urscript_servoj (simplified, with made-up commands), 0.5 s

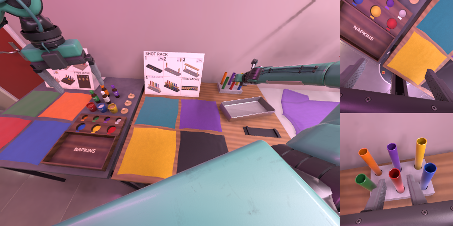R joints -37 106 6 89 46 -22 -105, 618 -720 942, 69 -32 -65, -42 -91 -1, 38. L joints 118 37 -93 105 -65 97 -111, 514 138 1192, 0 0 -100, 0 -100 0, 110. Torso joints 632. Base. Camera 127 -29 1418, 60 -22 -77, -35 -94 0
right: servoj([-0.6454, 1.8416, 0.0963, 1.5494, 0.8024, -0.3857, -1.8391])
right: rq_move(166)
left: servoj([2.0560, 0.6473, -1.6218, 1.8366, -1.1340, 1.7007, -1.9332])
left: rq_move(0)
set_torso([0.632])
set_base([0.000, 0.000, 0.0000])

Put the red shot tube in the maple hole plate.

right: servoj([-0.8292, 1.8739, 0.2247, 1.4795, 0.7350, -0.3526, -1.7438])
set_base([0.000, 0.000, -0.0001])
